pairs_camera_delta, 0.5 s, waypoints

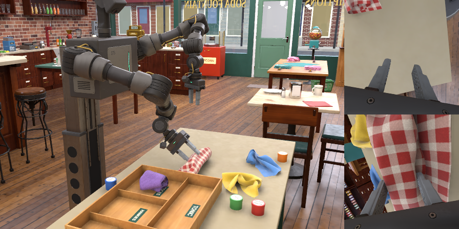R 98 194 1569, 73 67 -13, -56 70 44, 52. L 116 -66 1776, 0 96 27, -60 -22 77, 40. Base. Camera 657, 0 -96 -26

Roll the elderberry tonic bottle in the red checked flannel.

R: position x=+0 y=+3 z=+1 rotation rx=-1.5 ry=+0.7 rz=-2.5 grip=-10 | L: position x=+0 y=+0 z=+0 | base forward=+0 left=+0 turn_left=+0.0
